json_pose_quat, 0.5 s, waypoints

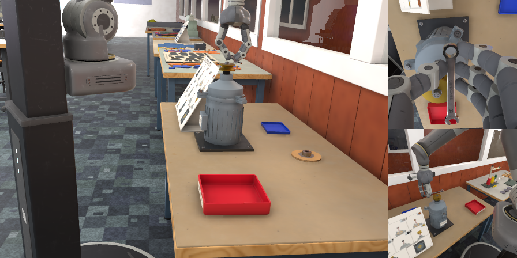R 619 41 330, 1 0 -100, 82 -58 1, 7, tips 0 -18 175, 30 14 178, 0 12 178, -30 14 178. Base. Camera -317 -1035 488, 55 77 -31, 82 -57 4
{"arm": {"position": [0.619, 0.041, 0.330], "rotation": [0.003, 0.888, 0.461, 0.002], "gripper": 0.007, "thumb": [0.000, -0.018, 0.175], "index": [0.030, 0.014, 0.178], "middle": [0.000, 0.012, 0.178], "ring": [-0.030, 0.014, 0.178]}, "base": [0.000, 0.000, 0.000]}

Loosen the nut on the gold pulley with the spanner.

{"arm": {"position": [0.657, 0.046, 0.333], "rotation": [0.020, 0.951, 0.310, 0.006], "gripper": 0.000, "thumb": [0.000, 0.000, 0.168], "index": [0.030, 0.003, 0.174], "middle": [0.000, 0.003, 0.174], "ring": [-0.030, 0.006, 0.175]}}
